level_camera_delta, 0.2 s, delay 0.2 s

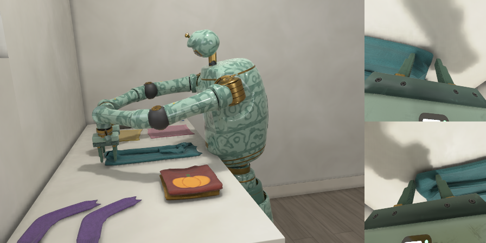R -392 453 1500, 2 99 -14, 99 0 14, 49. L -364 449 1348, -3 99 15, -99 0 -14, 49. Base. Camera 1282, -1 22 98, 100 6 0

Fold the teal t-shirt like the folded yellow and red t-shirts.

R499506499500500500500 L500506500500500500500 B500500500
